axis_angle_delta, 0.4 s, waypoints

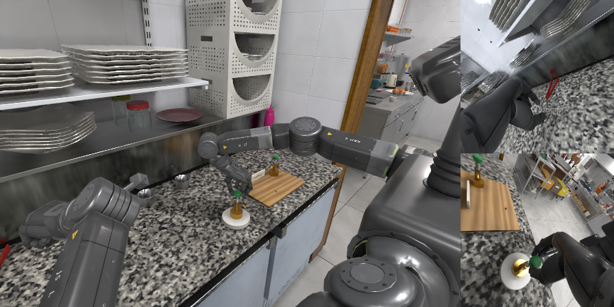R 515 -79 962, 1 -1 -100, -69 -73 0, 20, tips 15 29 124, 24 63 125, 7 64 125, -10 43 56, -22 42 51. L 499 451 1097, 31 15 -94, -85 -39 -34, 9, tips 15 -29 124, 15 -64 125, 6 -44 74, -10 -40 66, -21 -39 60. Base. Camera 26 468 1471, 63 -64 -43, -70 -71 4

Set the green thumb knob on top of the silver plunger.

right position: -0.1 0.1 0.0; rotation: 0.60 0.32 -0.74 0.8; gripper: 2.1; thumb: 0.0 -0.1 0.0; index: 0.0 0.1 0.0; middle: 0.0 0.1 0.0; ring: 0.0 0.0 0.0; little: 0.1 0.0 0.0
left position: 0.0 0.0 0.0; gripper: 1.0; thumb: 0.0 0.0 0.0; index: 0.0 -0.1 0.1; middle: 0.0 0.0 0.0; ring: 0.0 0.0 0.0; little: 0.0 0.0 0.0
base: 0.0 0.0 0.0
